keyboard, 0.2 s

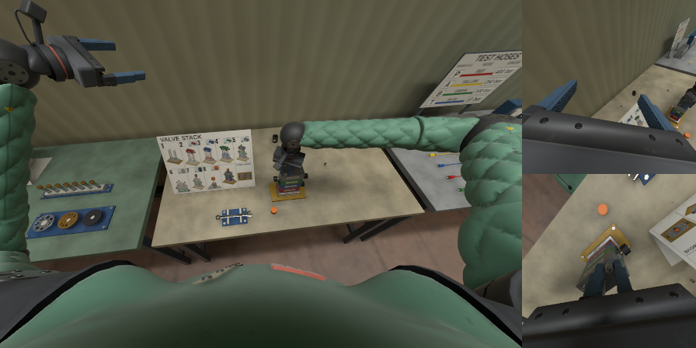R 106 604 424, 0 100 0, -93 0 37, 20. L -361 211 508, 53 30 79, 72 34 -61, 110. Base. Head 1 55. Camera 809, 0 82 57, 100 0 0

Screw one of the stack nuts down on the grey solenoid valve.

R> f1 q25
